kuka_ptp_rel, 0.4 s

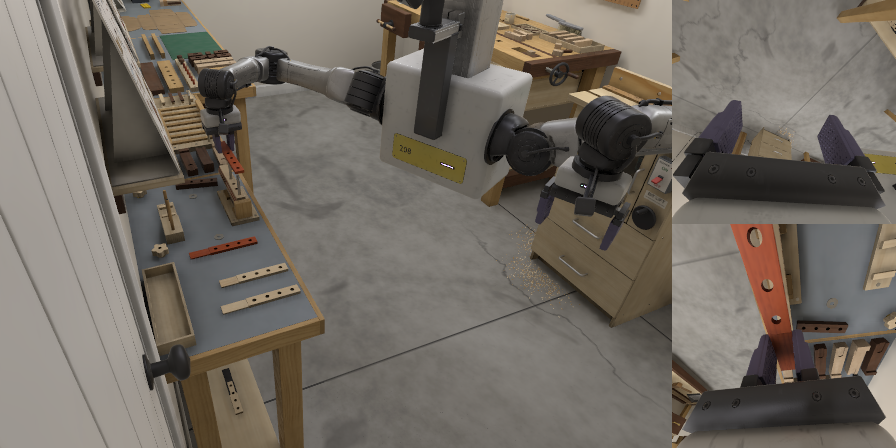R joints 121 95 -112 122 -87 99 142, 339 -488 154, 0 0 -100, 92 -40 0, 23. L joints 10 114 12 123 122 -94 35, 322 410 316, 0 0 -100, 0 -100 0, 94. Torso joints 359. Base. Camera 1080 531 784, -62 -52 -59, -65 76 2

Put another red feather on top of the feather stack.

R: PTP_REL {A1 3.94, A2 0.98, A3 -4.51, A4 0.29, A5 -0.93, A6 -0.09, A7 0.44}
R: GRIP(0.0)
L: PTP_REL {A1 0.09, A2 0.00, A3 -0.01, A4 0.01, A5 0.06, A6 -0.08, A7 0.01}
